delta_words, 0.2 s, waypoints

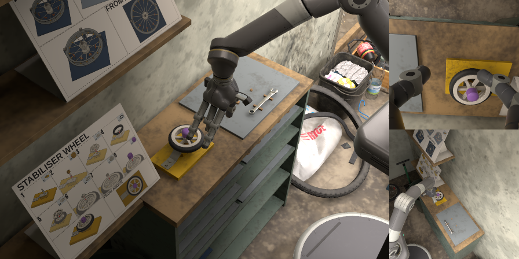R 85 1252 1221, 0 100 0, -61 0 -79, 70, tips 0 -48 174, 30 123 158, 0 45 176, -30 125 157. Camera 1424, 0 73 69, 100 0 0

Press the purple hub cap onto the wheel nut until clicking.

done
